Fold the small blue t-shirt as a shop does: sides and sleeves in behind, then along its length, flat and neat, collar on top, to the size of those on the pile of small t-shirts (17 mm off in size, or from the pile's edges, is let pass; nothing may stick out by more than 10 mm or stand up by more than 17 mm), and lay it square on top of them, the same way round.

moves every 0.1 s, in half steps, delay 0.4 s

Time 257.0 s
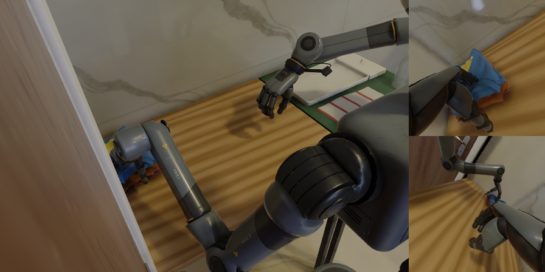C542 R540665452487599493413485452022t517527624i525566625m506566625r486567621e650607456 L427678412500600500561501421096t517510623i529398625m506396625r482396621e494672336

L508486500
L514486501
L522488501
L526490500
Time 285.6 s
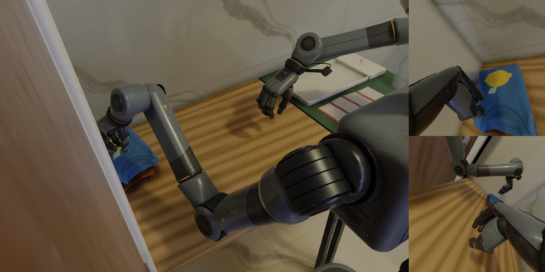C542 R540665452487599493413485452022t517527624i525566625m506566625r486567621e650607456 L416658419497600501592503462011t512483624i523457622m506454624r487452621e489665357

L475494490500528500500
L477496491500530498500
L475496490500530498500
L474496492498528500500
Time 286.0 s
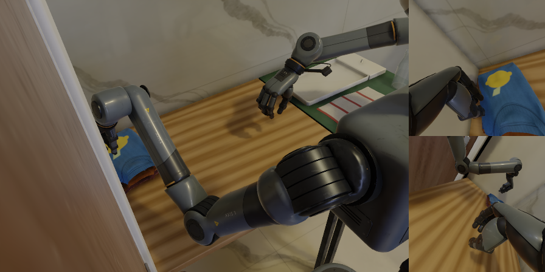C542 R540665452487599493413485452022t517527624i525566625m506566625r486567621e650607456 L410656417498600501582502442011t512483624i523457622m506454624r487452621e483662353

L484498495500518500500
hold
hold
hold
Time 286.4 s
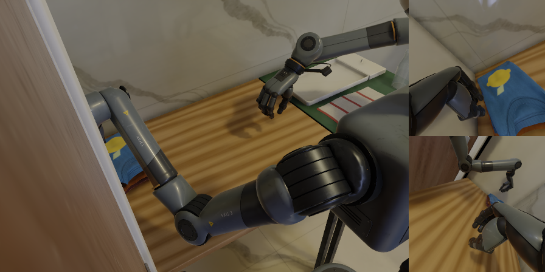C542 R540665452487599493413485452022t517527624i525566625m506566625r486567621e650607456 L405655415500600501567501425011t512483624i523457622m506454624r487452621e479658352

hold
L509504490t505484500i501486503m500489501r499484502
L519510481498502500500t505490499i502481502m500483501r498479502
L523512477t504498499i502475502m500478502r498477501
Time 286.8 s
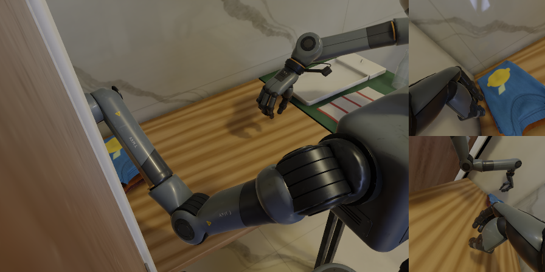C542 R540665452487599493413485452022t517527624i525566625m506566625r486567621e650607456 L403655414500600501562501422011t512483624i523457622m506454624r487452621e477656351

L521510479t502511499i503473500m500481500r498483498
L521512479t500516500i502478500m500483500r499485498
L521514479t500518500i502480500m500482500r499489499
L519514481t500518500i502482499m500482500r498482500
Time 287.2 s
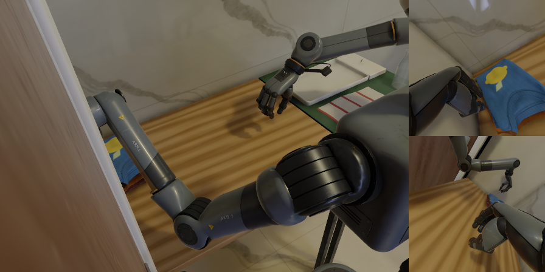C542 R540665452487599493413485452022t517527624i525566625m506566625r486567621e650607456 L406656412500600500562500421013t516472624i524445625m506442624r486436623e478658349

L519514481t501516500i502482499m500480500r498481500
L519516481500502498500t501514500i502484499m500481500r498481499
L519516481t500511499r499490499
L519518479500500500500r500495500
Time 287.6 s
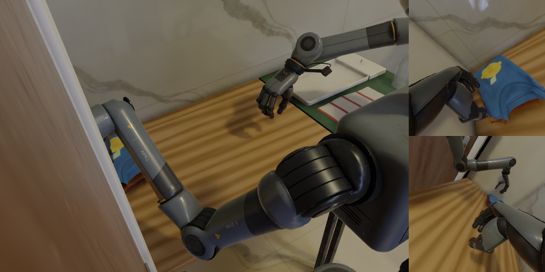C542 R540665452487599493413485452022t517527624i525566625m506566625r486567621e650607456 L411659407500600500562500421057t517491624i527416625m506418625r484418621e482663345

L519522479r500498500
L519522479
L519522481t500501500
L517522483
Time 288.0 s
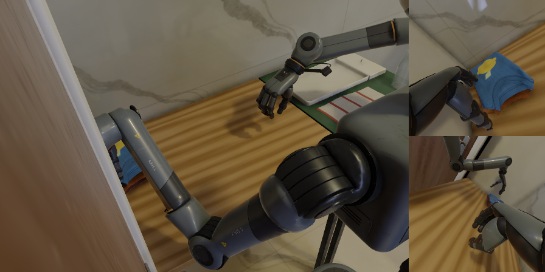C542 R540665452487599493413485452022t517527624i525566625m506566625r486567621e650607456 L415663403500600500561500421094t517508623i529397624m506397625r482397621e486666342

L513520485
L509520490
L504520496
L502516500
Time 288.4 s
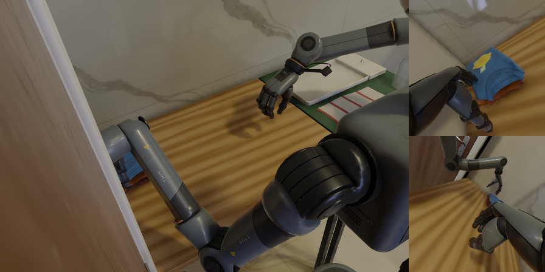C542 R540665452487599493413485452022t517527624i525566625m506566625r486567621e650607456 L419668399500600500561500421096t517510623i529397624m506397625r482396621e491671337

L502516500
L500516500
L500514500
L500514500
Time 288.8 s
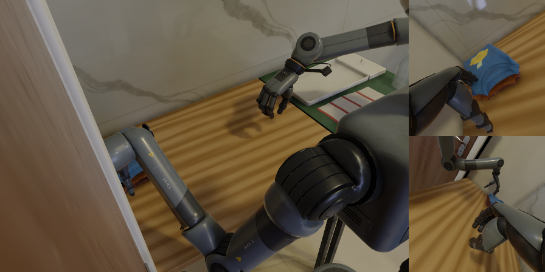C542 R540665452487599493413485452022t517527624i525566625m506566625r486567621e650607456 L421672397500600500561500421096t517510623i529397624m506397625r482396621e494673334

L500514500
L500512500
L500510500
hold
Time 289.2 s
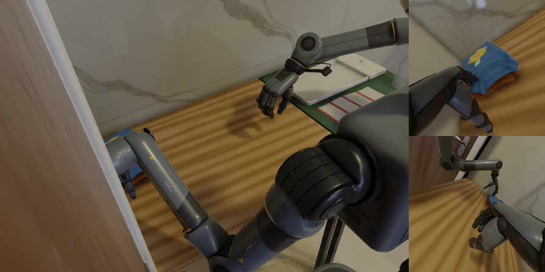C542 R540665452487599493413485452022t517527624i525566625m506566625r486567621e650607456 L421675397500600500561500421096t517510623i529397624m506397625r482396621e496674334

Lm500499499
hold
L500502500
hold
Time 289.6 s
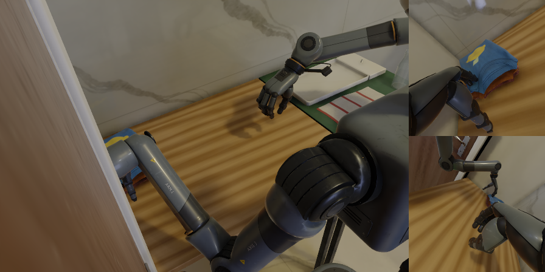C542 R540665452487599493413485452022t517527624i525566625m506566625r486567621e650607456 L421678397500600500561500421096t517510623i529397624m506396625r482396621e497674333

L500502500
L500504498
L498504498m500500501
L496502498
L496502498
L496504496
L496504496
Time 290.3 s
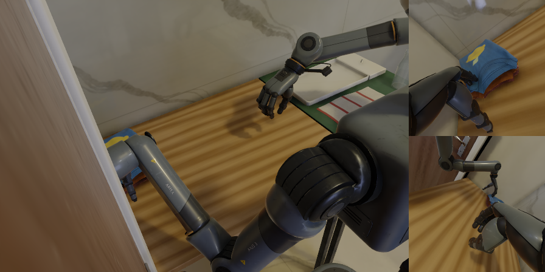C542 R540665452487599493413485452022t517527624i525566625m506566625r486567621e650607456 L421678397500600500561501421096t517510623i529396624m506395624r482396621e497675333

L494502496i500502500m500501500
L494502496
L496502496i500503501
Li500503501
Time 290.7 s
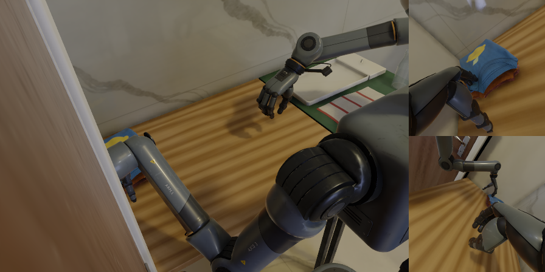C542 R540665452487599493413485452022t517527624i525566625m506566625r486567621e650607456 L421678396499600501561501421096t517510623i529396624m506395625r482396621e497674333

L498502498i499505501
Li499505501
Li500505501
Li499505501
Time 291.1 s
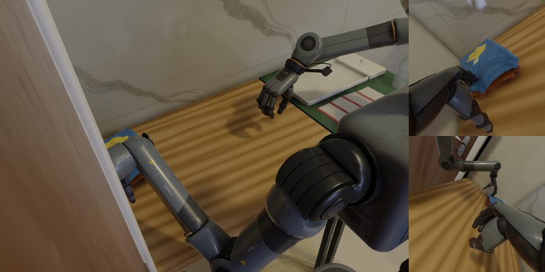C542 R540665452487599493413485452022t517527624i525566625m506566625r486567621e650607456 L420678396500600501561501421096t517510623i529398624m506396625r482396621e497674332

hold
Li499505501
Li499505501
hold
L498504498i500504501
L496504496
L496502496
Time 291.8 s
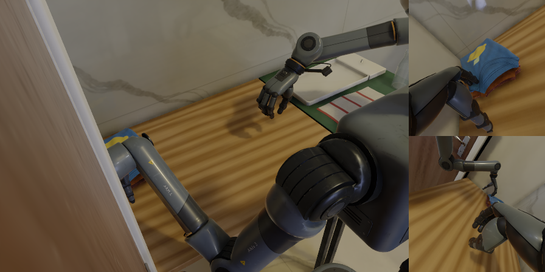C542 R540665452487599493413485452022t517527624i525566625m506566625r486567621e650607456 L420678396500600501561501421093t517510623i528405626m506396625r482396621e497674332

Li500501500
L496502498
Li500499500
L498502496m500501500
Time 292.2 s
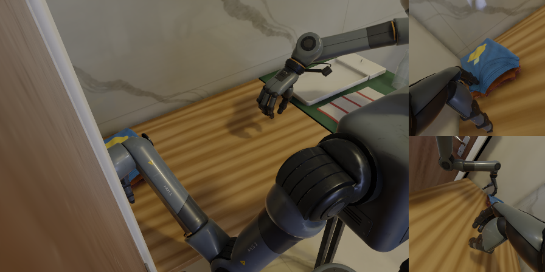C542 R540665452487599493413485452022t517527624i525566625m506566625r486567621e650607456 L419678395499600501561501421092t517510623i528407627m506396625r482396621e497674332

L498500496
L498496498i500499500
L498490500
L498486500i500499499
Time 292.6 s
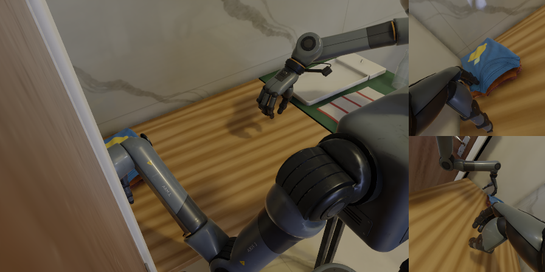C542 R540665452487599493413485452022t517527624i525566625m506566625r486567621e650607456 L419678395500600501561501421092t517510623i528407627m506396625r482396621e496674332

L498484500i500497499
L498482502i501492498m500499500
L496478504i501492499
L491472510i501494499
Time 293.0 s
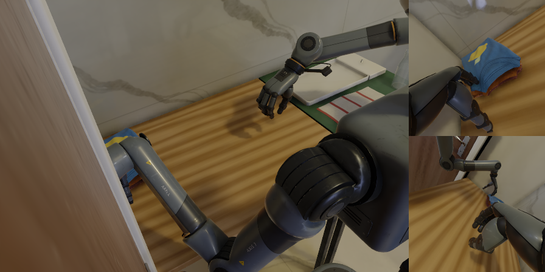C542 R540665452487599493413485452022t517527624i525566625m506566625r486567621e650607456 L419677395500600500561500421092t517510623i528406627m506396624r482396621e496674332

L489468515
L487468519
L485468521
L487472521
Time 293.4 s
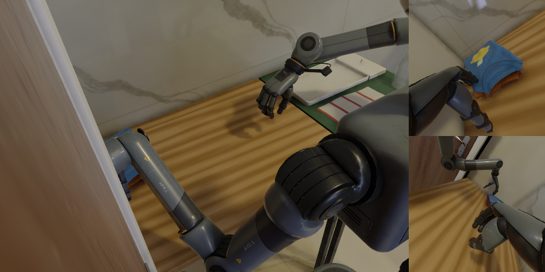C542 R540665452487599493413485452022t517527624i525566625m506566625r486567621e650607456 L418673395500600500561500421096t517510623i529399625m506396625r482396621e493672333

L487474519
L485476519
L485478519
L485480521
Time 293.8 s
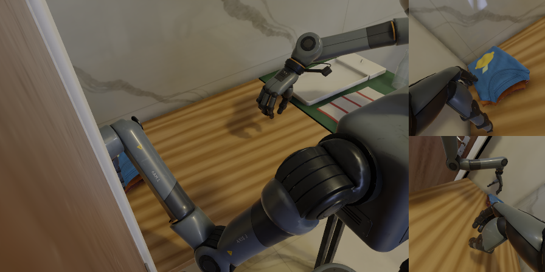C542 R540665452487599493413485452022t517527624i525566625m506566625r486567621e650607456 L415666399500600500561500421096t517510623i529397624m506396625r482396621e488669338

L485482521500498500500
L483482521
L483482521
L483484523
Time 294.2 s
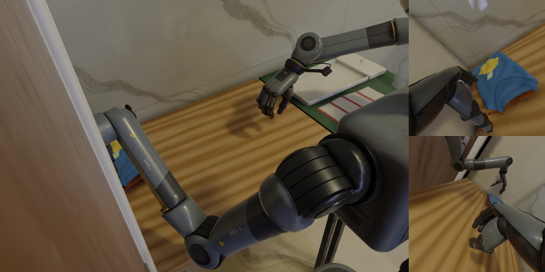C542 R540665452487599493413485452022t517527624i525566625m506566625r486567621e650607456 L412660403500600500561500421096t517510623i529397624m506396625r482396621e483664342

L483488523
L489492515
hold
hold
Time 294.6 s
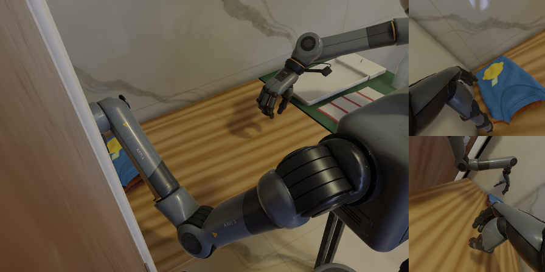C542 R540665452487599493413485452022t517527624i525566625m506566625r486567621e650607456 L408657408500600500562500422096t517510623i529397624m506396625r482396621e479660346

hold
R502498500500502500500t500495500i500505500m500505500r500505500 L518494503t500503499i500497499m500497500r500497500
R506496502500502498500t500489500i501510500m500511500r499510500 L534488508500498500500
R508496502502504496500t500485500i501515500m500515500r499512500 L539486510
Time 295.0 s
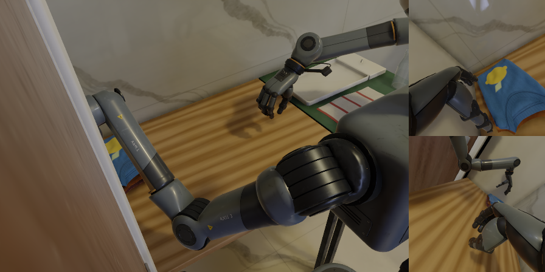C542 R540665452487599493413485452022t517527624i525566625m506566625r486567621e650607456 L405655411500600500562500422096t517510623i529397624m506396625r482396621e477657349

R508496502t500482500i502517500m500516500r499514501 L542486509
R508494502500504498500t500482500i502518500m500518500r499516501 L543488511
R508494502500506496500t500482500i502517500m500518500r498519500 L543488511500498500500
R508494502502506496500t500482499i501514500m500518500r498520499 L543488511
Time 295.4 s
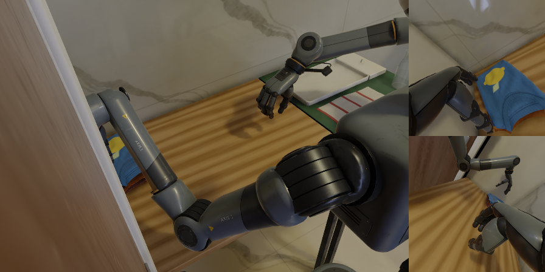C542 R540665453487599493413486453031t517523624i526571625m506571625r485572621e650607456 L409654412500600500563500422096t517512622i529395624m506394625r482393621e479659349

R510494503502506496500t500486498i501510500m500514500r499513499 L545490513
R510494503502506496500i501506499r499508499 L547492513
R510492505502506496500i500504499r500504500 L549492513
R510492505502506496500i500503499 L551494513500498498500
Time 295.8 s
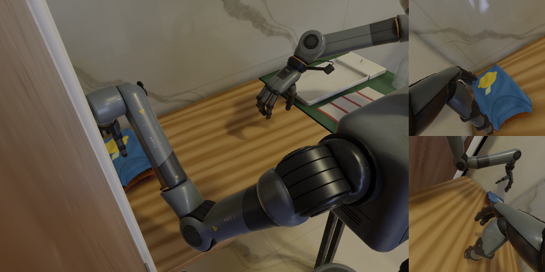C542 R542664453490599494411488456075t517501624i528593625m506593625r483591622e651604456 L419651415499600500563501423096t517513622i529394623m506393625r482393621e481661350

R510494503500506494500 L551494513
R512494503500508494500 L553494515498500498500
R512492503502508496500 L553494515
R510492503502506496500 L555494517498500498500
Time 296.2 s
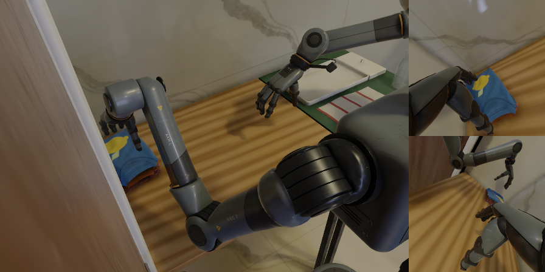C542 R544662454492600497409491460096t517488622i529602625m506607625r482606621e653602455 L429649418500600500564501423096t517513622i529394623m506393625r482393621e485664351

R510494503502506496500 L557494517498498498500
R510494505502506496500 L559496518
R510494505502506496500 L561496518498500498500
R508494502500506496500 L563496518498500498500
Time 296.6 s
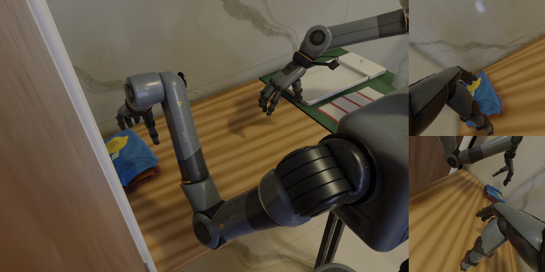C542 R547661455496600498406495465096t517487622i529606624m506607625r482607621e655599454 L441648421500600500564499424096t517513622i529394623m506393625r482393621e488666353

R508494502500504496500 L563496518498498498500e511502513
R508494502502504496500 L565496520e477490487
R508494502502504496500 L565498520498500498500e448474469
R506496500500504496500 L567500518e444464471
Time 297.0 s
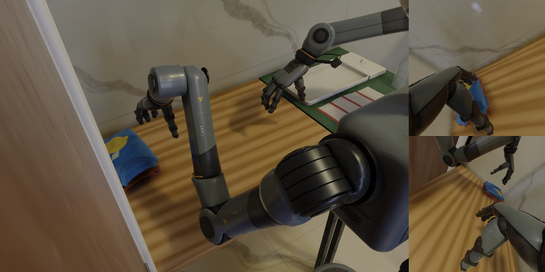C542 R549660456499600500405499470096t517487622i529606624m506607625r482607621e656596453 L454647425501600499565498424096t517513622i529394623m506393625r482393621e491667356

R504496500500504498500 L565500518498500498500e451462483
L539500512e472476494
Le490492497
hold
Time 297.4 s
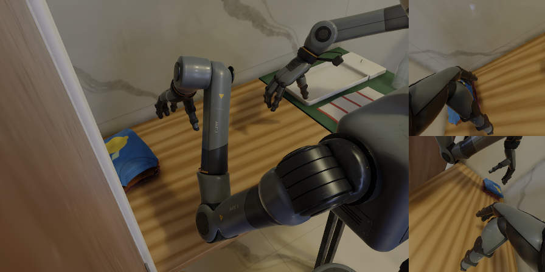C542 R551658457502600501404502473096t517487622i529606624m506607625r482607621e657595452 L468646429502600497566497425096t517513622i529394623m506393625r482393621e487665354

hold
L500500500
Lt500503499i500496498m500498499
Lt500511495i501488493m500492495r500495498
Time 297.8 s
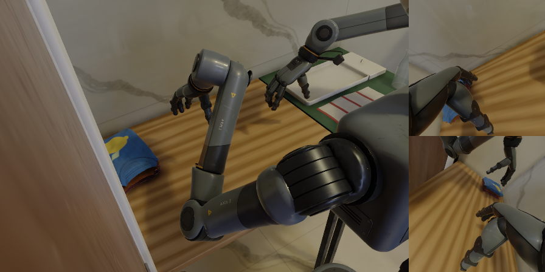C542 R552658457502600500403503475096t517487622i529606624m506607625r482607621e657594452 L477646432502600496566496425096t517513622i529394623m506393625r482393621e481659352

Lt500518490i502483490m500483490r499489493
Lt500519487i502479484m500482487r498481487
Lt500513490i502484487m500488491
Lt500508493m500491492r499491493
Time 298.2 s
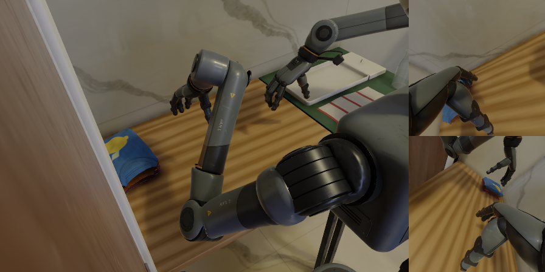C542 R552658457503600501403503475096t517487622i529606624m506607625r482607621e657594452 L477646432503600496566495425096t517513622i529393623m506393624r482393621e481660352

Li501496495r499493494
hold
L494500500500498500500t500498501i499505504m500503503r500504503
L466502504502488500500t500494506i499509508m500509508r501506505e473478482
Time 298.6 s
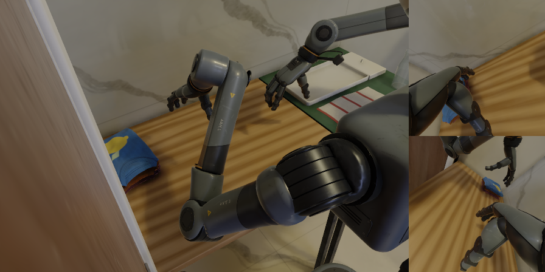C542 R552658457503600501403503475096t517487622i529606624m506607625r482607621e657594452 L477646432503600496566495425096t517533609i531374611m506374612r480376610e481660352

L433502510502478500500t500491508m500505504e448454467
L419504511502474500500t500496503i500500499m500501500r500504503e448446469
L419504511504472500500t500499502i500502502m500502502e467460480
L423504511504472500500t500498502i500501501m500500501r500503503e484478495
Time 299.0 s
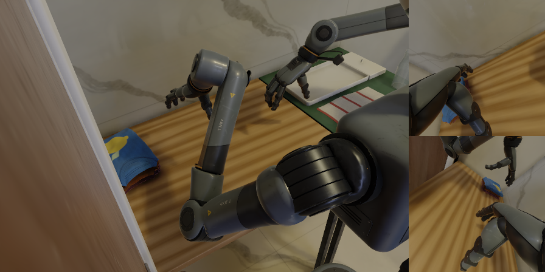C542 R552658457503600501403503475096t517487622i529606624m506607625r482607621e657594452 L477646432503600496566495425096t517537607i532371607m506370608r480371605e481659352

L427504512502472502500t500497501i500504503m500501501r500502502
L429506512502474502500t500501500m500503502
L431508510504474502500t500499500i500502501m500502501
L435508508504472502500t500497502i500503502m500502501
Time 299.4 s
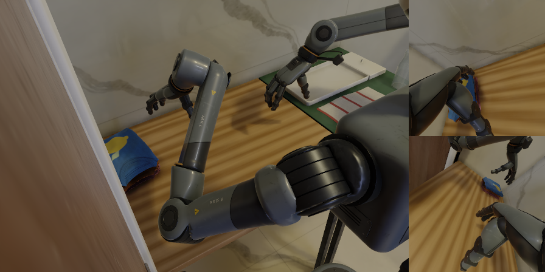C542 R551658456503600501403503475096t517487622i529606624m506607625r482607621e657594452 L461647435503600499579497439096t517530613i531377612m506375613r480378611e471650346

L441508508502472502500t500501499i500500501m500502501
L445510509502474502500i500501500m500501501
L447510507504474502500t500497502i500502501m500502501
L451510507504474502500t500501500i500500499m500499500
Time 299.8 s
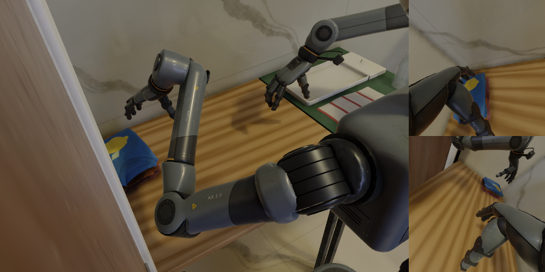C542 R552658457503600501403503475096t517487622i529606624m506607625r482607621e657594452 L444648437503600501590498457096t517527615i531381615m506378615r481379613e469647348

L456508505502474502500t500499501i500501501m500501500
L460510506502476502500t500496502i500502501m500502501
L460512506502478500500t500501499i500500501m500502501r500502501
L460514506502478500500t500503498i500498499m500499500r500501500
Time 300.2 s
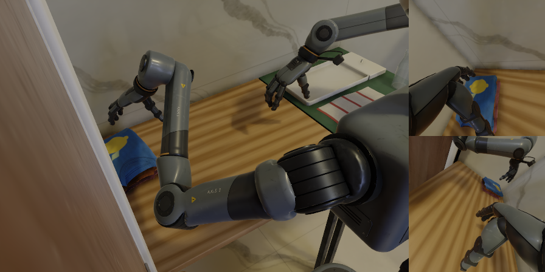C542 R552658457503600501403503475096t517487622i529606624m506607625r482607621e657594452 L432650439502600503597499477096t517527615i530382616m506379616r481379613e469645352

L462516506502478502500t500504497
L462518504502480502500r500499499
L464518504502480500500i500499499
L466518504502478500500
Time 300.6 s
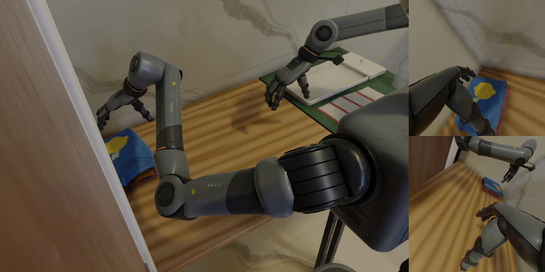C542 R552658457503600501403503475096t517487622i529606624m506607625r482607621e657594452 L422653440500600505600500495096t517523618i530384617m506381617r481380613e470643357

L468520504502478502500
L472520504502478502500
L476520505502478500500
L480522503502478500500
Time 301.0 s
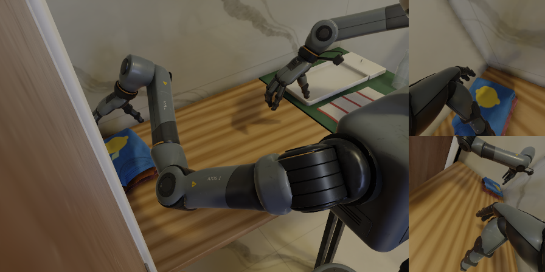C542 R552658457503600501403503475096t517487622i529606624m506607625r482607621e657594452 L413656441500600506599500512096t517524617i531381616m506379616r481380613e470641362

L482520501502478502500
L486520501502480502500
L490518501502482500500
L496520502500488500500
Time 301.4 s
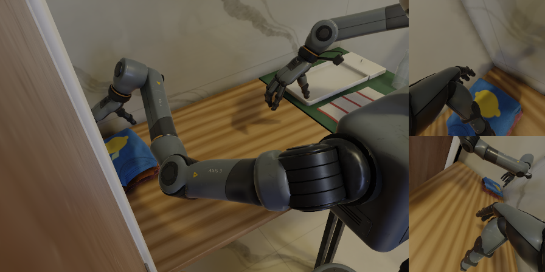C542 R552658457503600501403503475096t517487622i529606624m506607625r482607621e657594452 L407661442498600507596500528096t517523617i531381615m506379616r481380613e472639368

L498520502
L498520500
L498518498
L498518500
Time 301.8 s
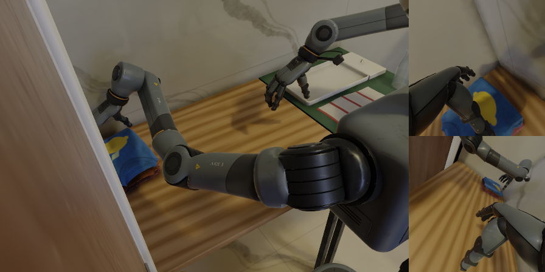C542 R552658457503600501403503475096t517487622i529606624m506607625r482607621e657594452 L403666442497600508590499543096t517523617i531381615m506379616r481380613e474637373

L498518500
L500512500
hold
hold
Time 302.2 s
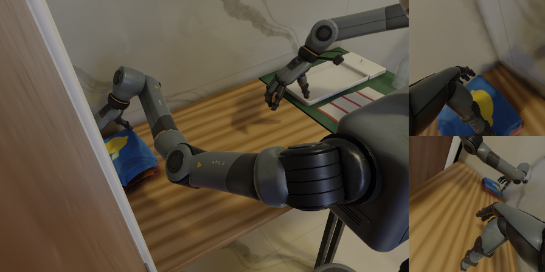C542 R552658457503600501403503475096t517487622i529606624m506607625r482607621e657594452 L403670442497600507589500545096t517523617i531381615m506379616r481380613e475637374

hold
hold
L502502502498500500500
L502506502496500498500
